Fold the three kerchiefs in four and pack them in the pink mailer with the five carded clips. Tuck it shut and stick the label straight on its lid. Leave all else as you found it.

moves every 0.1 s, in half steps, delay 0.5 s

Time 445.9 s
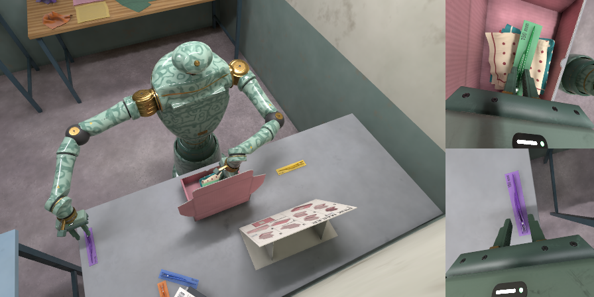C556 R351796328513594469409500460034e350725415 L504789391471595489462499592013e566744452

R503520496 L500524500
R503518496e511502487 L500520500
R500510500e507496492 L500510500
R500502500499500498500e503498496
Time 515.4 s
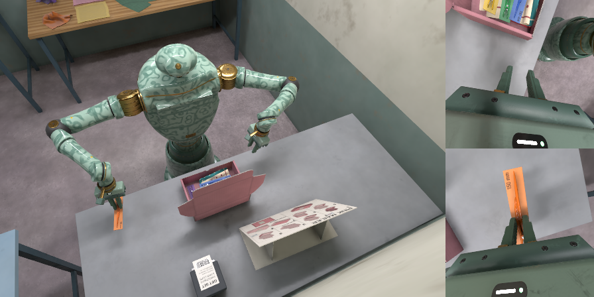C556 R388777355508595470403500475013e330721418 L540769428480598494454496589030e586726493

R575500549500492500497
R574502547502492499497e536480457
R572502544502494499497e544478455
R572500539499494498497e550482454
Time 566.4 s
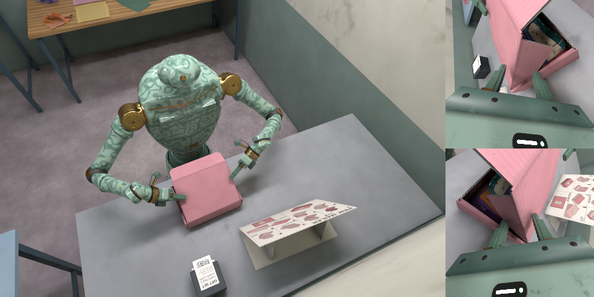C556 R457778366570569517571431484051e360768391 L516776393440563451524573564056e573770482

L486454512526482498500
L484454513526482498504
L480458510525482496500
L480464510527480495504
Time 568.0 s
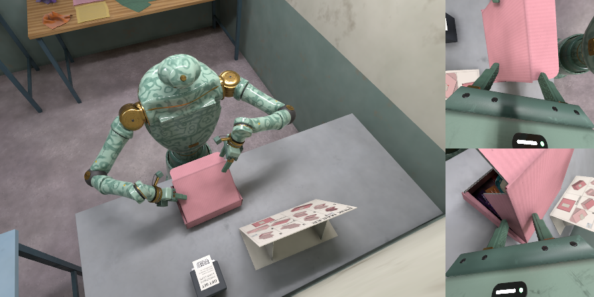C556 R457778365563576518578438491051e362763385 L501755397465591479485517597083e575730448

L449510488520486499500
L452518489515488499503
L454528490513488500500
L457530491512490498500
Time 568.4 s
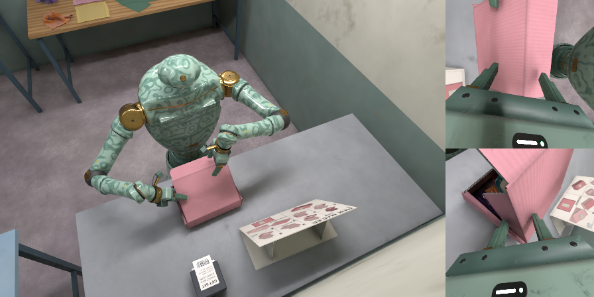C556 R457778365563576518578438491051e362763385 L491756395469595490473501596086e567725438

L475522495
L490508498503498501500
hold
R501500502
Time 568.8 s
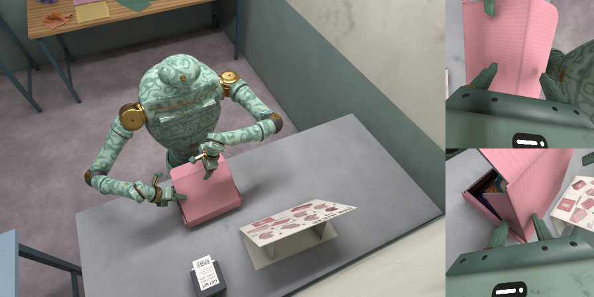C556 R457778365563576518578438491051e362763385 L479759392472596501462487592089e555721428

hold
hold
hold
hold
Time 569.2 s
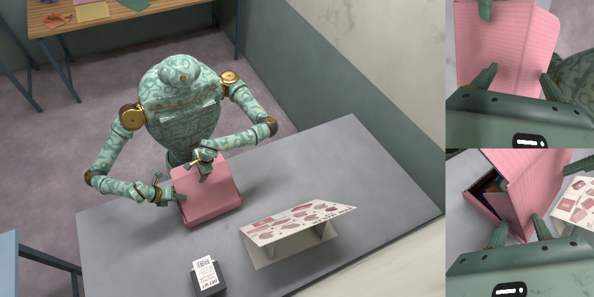C556 R456778365563576518578438491051e362763385 L475762391472596505460484590089e551722426

L497506504
L495514507
L494518510
L493518508
L493520508
L493518508
L495512507
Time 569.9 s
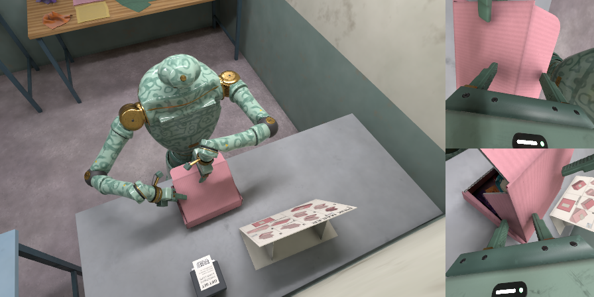C556 R456778365563576518578438491051e362763385 L475763392472596504460484590089e552723426

L497506504
L499502503500502500500
hold
R498496501500500500497
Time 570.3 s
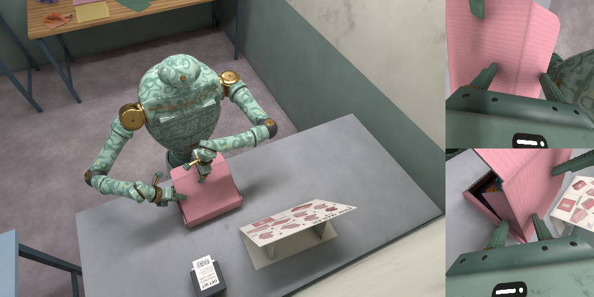C556 R456778365562576519578438491050e362763385 L474767393472596504460484590089e551725426

R488482495
R478466489500500500497e489486497
R478464484
R488470486501502502497
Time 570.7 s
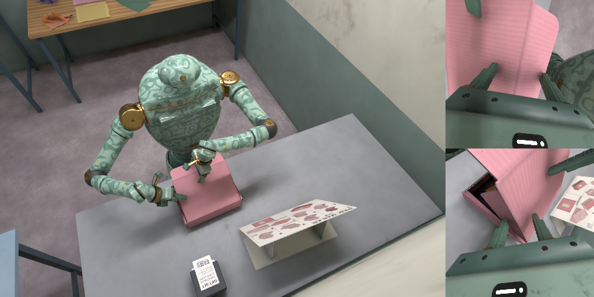C556 R456778365562576519578438491050e362763385 L473768394472596504460485590089e551726426

R500474482504510507500
R511478478507518514497
R524482476509522518500
R533484472512522519497
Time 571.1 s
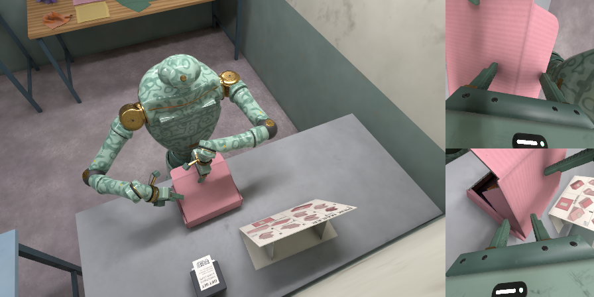C556 R453772363562576518578438492044e361760384 L473768394472596504460485591089e551726426

R538486469512522519500
R543490469510522520497
R546494472509522518500
R547498473509522518497
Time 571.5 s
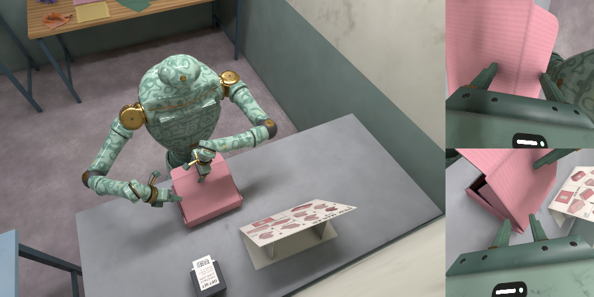C556 R455768359558580515581445480038e366757378 L473768394472596504460485591089e551726426

R554508474508522516500e571490477
R563518474508520516497e578494482
R571530477507518514500e585496486 Le500508500
R575536479507518514497e585496490
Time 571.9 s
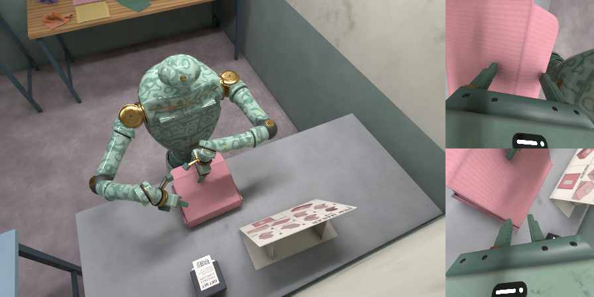C556 R462766353550586514583457465032e375753372 L473768394472596504460485591089e551726426

R573542485507518514500e584500497
R567544490507518514497
R553546498504516512500
R539546502502512508497e536502504
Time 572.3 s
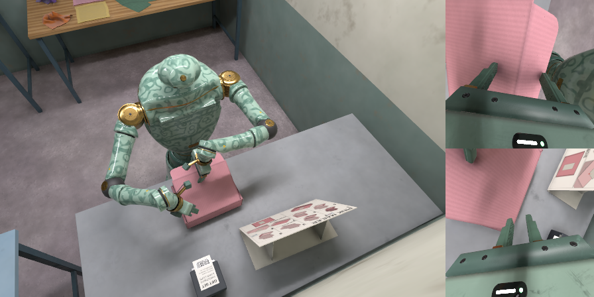C556 R476769347540591513581472448026e395750366 L473768394472596504461485591089e551727426

R530546507502506504500
R524546508500502500497
R520550512
R515554512500500500497
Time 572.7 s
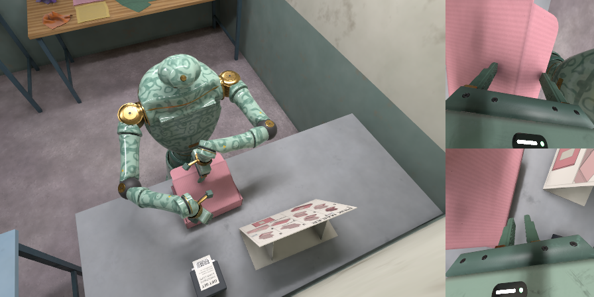C556 R490778344532594514576483437020e410749366 L473768394472596504461484591089e551727426

R511554512
R506554511500500500497e497520508
R501534506e493510504
R499512503499502498497
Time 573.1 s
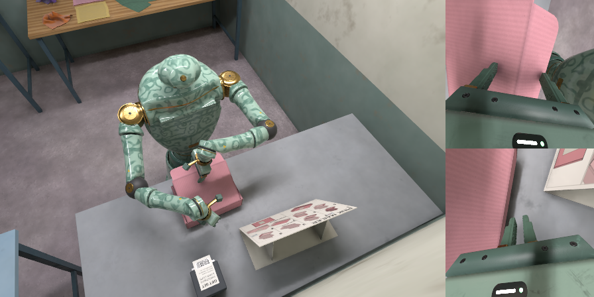C556 R495787345531594514575485435014e414751367 L473768394472596504460484591089e551727426

hold
R500498500500500500500
hold
hold
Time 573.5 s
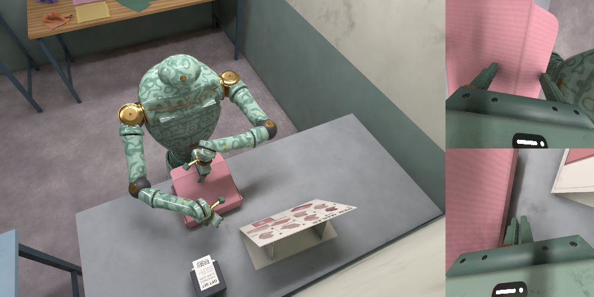C556 R497798348531594514575485435007e415756369 L473768394472596504460484591089e551727426

R497500506 L500504500495500498500
R495500512 L500506500491500496500
R495500512 L500508500491500496500
R497498508 L500508500489500497497
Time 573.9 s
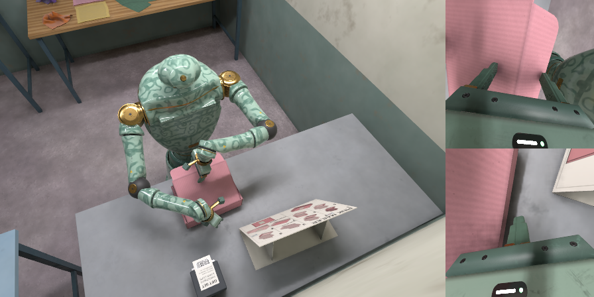C556 R497798348531594514574485435000e415757369 L473768394472596504460485591089e551727426

L500512500486500494500
L501514497479500490500
L501512497477500490500
L501510497478500491496
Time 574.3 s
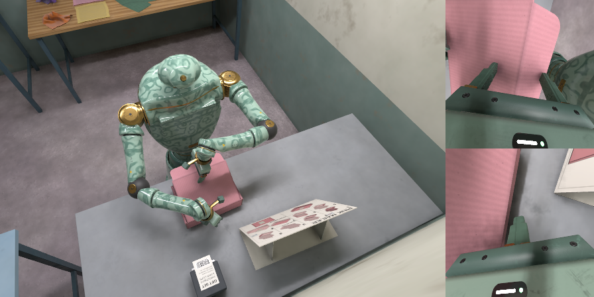C556 R496799349531594514574485435000e414757369 L473769394474596500460489591089e551727426

L501510497479500490500
L503510496478500489496
L503510496477500490500
L503510496477500490496
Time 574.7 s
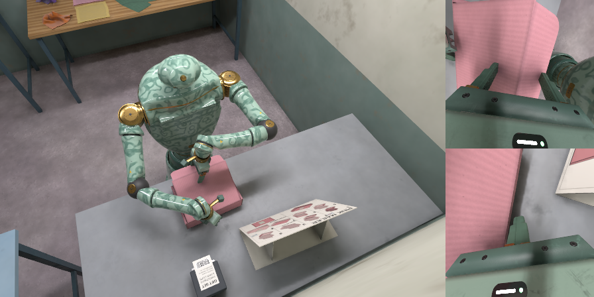C556 R496798350531594514574485435000e413757369 L473771393478597489460502592086e552727426

L503508494479500490500
L503508494478500489496e491506496
L503508494477500490500e491508496
L503510494477500490496
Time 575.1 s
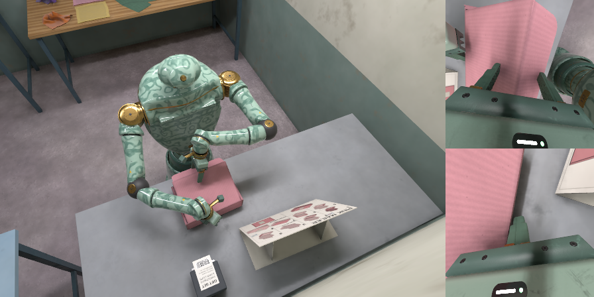C556 R496798350531594514574485435000e413757369 L474773393485595473461519590079e551727426

L504510491477500490500
L504508491478500489496
L503506494
L502502495494500497500
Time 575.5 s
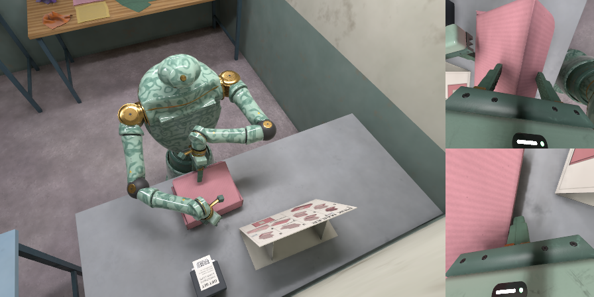C556 R496798350531594514574485435000e413757369 L474774392492591459462536586071e550727425

hold
L503502496
L503502496500500500500
L503504494505500502500
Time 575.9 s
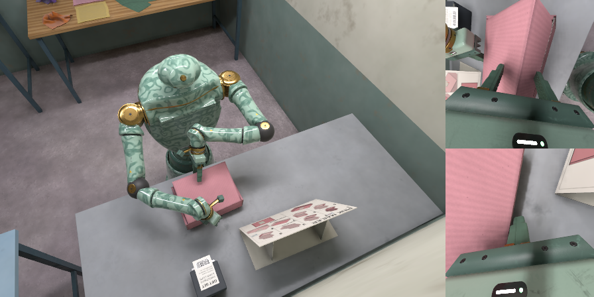C556 R496798350531594514574485435000e413757369 L474776391497584446465550579064e548727424

L505504488508500503500
L505504488509500504500
L504504491509500504500
L505506493
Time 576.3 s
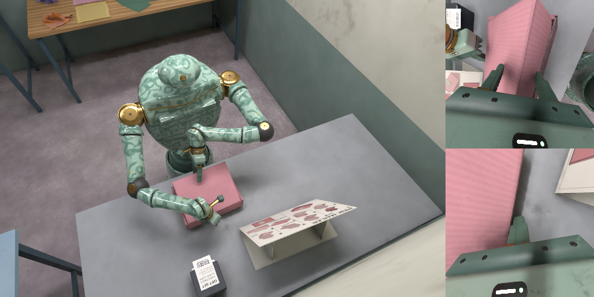C556 R496798350531594514574485435000e414757369 L475776391497583445465551579064e548727424

L503510494503500501500
L502512495502500499500
L503512496502498499500
L503508496
